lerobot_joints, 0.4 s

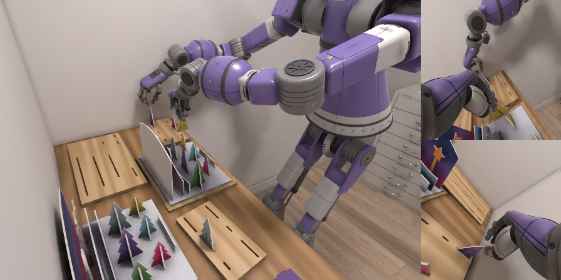R joints 36 53 -20 89 39 -52 1, 539 -422 929, 13 -26 -96, 98 18 8, 13, tips 15 33 124, 24 61 125, 6 61 125, -10 41 66. L joints 83 3 -85 70 82 -45 -19, 468 -194 952, 1 -10 -100, -17 98 -10, 0, tips 15 -39 124, 23 -52 125, 7 -52 125, -10 -43 56. Torso joints 508. Base. Camera 697 573 1337, -35 -78 -52, -92 39 3
{"right_j1.pos": 35.7, "right_j2.pos": 53.3, "right_j3.pos": -20.5, "right_j4.pos": 88.9, "right_j5.pos": 39.0, "right_j6.pos": -52.0, "right_j7.pos": 1.2, "right_grip.pos": 13, "right_thumb_x.pos": 15.2, "right_thumb_y.pos": 33.0, "right_thumb_z.pos": 124.2, "right_index_x.pos": 24.0, "right_index_y.pos": 60.6, "right_index_z.pos": 125.1, "right_middle_x.pos": 6.4, "right_middle_y.pos": 60.9, "right_middle_z.pos": 125.4, "right_ring_x.pos": -9.7, "right_ring_y.pos": 40.5, "right_ring_z.pos": 66.1, "left_j1.pos": 83.0, "left_j2.pos": 3.3, "left_j3.pos": -85.1, "left_j4.pos": 69.9, "left_j5.pos": 81.7, "left_j6.pos": -45.0, "left_j7.pos": -19.4, "left_grip.pos": 0, "left_thumb_x.pos": 15.1, "left_thumb_y.pos": -38.7, "left_thumb_z.pos": 123.8, "left_index_x.pos": 23.2, "left_index_y.pos": -52.5, "left_index_z.pos": 125.2, "left_middle_x.pos": 6.8, "left_middle_y.pos": -51.6, "left_middle_z.pos": 125.3, "left_ring_x.pos": -10.0, "left_ring_y.pos": -43.0, "left_ring_z.pos": 55.8, "t1.pos": 507.8, "forward.pos": 0.0, "left.pos": 0.0, "turn_left.pos": 0.0}

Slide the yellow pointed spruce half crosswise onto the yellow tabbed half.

{"right_j1.pos": 35.7, "right_j2.pos": 53.3, "right_j3.pos": -20.5, "right_j4.pos": 88.8, "right_j5.pos": 39.1, "right_j6.pos": -51.9, "right_j7.pos": 1.1, "right_grip.pos": 13, "right_thumb_x.pos": 15.3, "right_thumb_y.pos": 33.5, "right_thumb_z.pos": 124.2, "right_index_x.pos": 24.0, "right_index_y.pos": 60.7, "right_index_z.pos": 125.1, "right_middle_x.pos": 6.3, "right_middle_y.pos": 61.2, "right_middle_z.pos": 125.4, "right_ring_x.pos": -9.8, "right_ring_y.pos": 40.6, "right_ring_z.pos": 65.5, "left_j1.pos": 82.0, "left_j2.pos": 2.7, "left_j3.pos": -84.9, "left_j4.pos": 68.3, "left_j5.pos": 82.5, "left_j6.pos": -44.8, "left_j7.pos": -22.1, "left_grip.pos": 0, "left_thumb_x.pos": 16.2, "left_thumb_y.pos": -51.3, "left_thumb_z.pos": 119.0, "left_index_x.pos": 21.6, "left_index_y.pos": -46.0, "left_index_z.pos": 122.2, "left_middle_x.pos": 5.7, "left_middle_y.pos": -45.8, "left_middle_z.pos": 121.7, "left_ring_x.pos": -10.0, "left_ring_y.pos": -43.0, "left_ring_z.pos": 55.7, "t1.pos": 507.9, "forward.pos": 0.3, "left.pos": 0.1, "turn_left.pos": 0.0}
